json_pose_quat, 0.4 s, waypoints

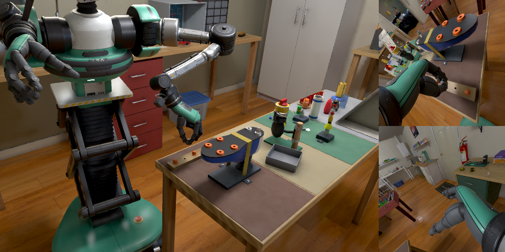R 527 -187 409, 63 56 -54, 70 -72 6, 96, tips 15 -12 123, 21 106 124, 4 106 125, -13 107 122, -28 104 102. L 384 219 95, -1 0 -100, -61 -79 0, 6, tips 15 -36 124, 24 -54 125, 6 -59 125, -10 -41 57, -22 -41 52. Base. Camera 1136 -254 614, -75 47 -46, 51 86 5
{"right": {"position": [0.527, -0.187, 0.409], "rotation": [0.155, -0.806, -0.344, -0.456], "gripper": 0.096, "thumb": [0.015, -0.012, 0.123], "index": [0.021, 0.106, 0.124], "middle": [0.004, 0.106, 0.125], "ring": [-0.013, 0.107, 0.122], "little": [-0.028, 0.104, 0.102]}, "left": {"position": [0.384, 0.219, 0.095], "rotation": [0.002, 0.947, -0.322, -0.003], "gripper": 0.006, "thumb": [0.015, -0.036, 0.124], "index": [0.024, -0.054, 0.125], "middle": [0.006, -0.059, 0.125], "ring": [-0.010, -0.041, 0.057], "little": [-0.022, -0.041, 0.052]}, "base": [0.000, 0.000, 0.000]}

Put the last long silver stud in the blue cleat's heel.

{"left": {"position": [0.411, 0.263, 0.173], "rotation": [-0.011, 0.981, -0.193, -0.006], "gripper": 0.000, "thumb": [0.015, -0.050, 0.119], "index": [0.022, -0.049, 0.123], "middle": [0.006, -0.050, 0.122], "ring": [-0.010, -0.042, 0.056], "little": [-0.021, -0.041, 0.051]}}
